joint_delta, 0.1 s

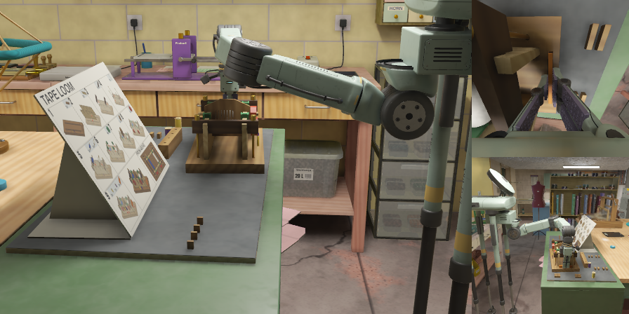R joints -2 106 89 85 74 96 -87, 649 -356 918, -1 7 -100, 7 -99 -7, 5. Torso joints 619. Base. Camera 474 1246 1306, 9 -95 -29, -100 -10 0

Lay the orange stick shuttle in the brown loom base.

R501499501499500500500495 B500500500
